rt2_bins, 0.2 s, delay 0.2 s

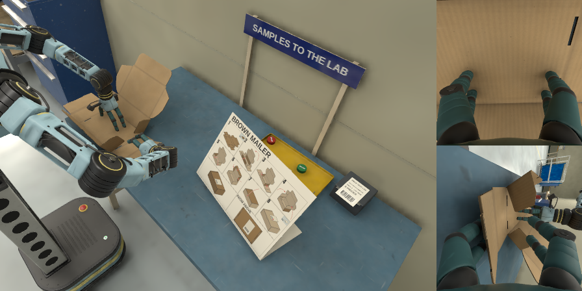R 377 -221 71, -4 88 -47, -2 47 88, 60, tips 19 -38 131, 19 38 131, -19 38 131, -19 -39 131. L 413 50 15, 0 0 -100, 0 100 0, 112, tips 19 66 131, 19 -66 131, -19 -66 131, -19 66 131. Base. Camera 18 -972 956, 51 45 -73, 71 -70 6

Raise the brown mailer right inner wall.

0 127 150 146 127 128 128 119 128 128 128 128 128 128 128 128 128 128 128 128 128 128 128 128 128 128 25 128 128 128 128 128 128 128 128 127 128 128 128 128 128 128
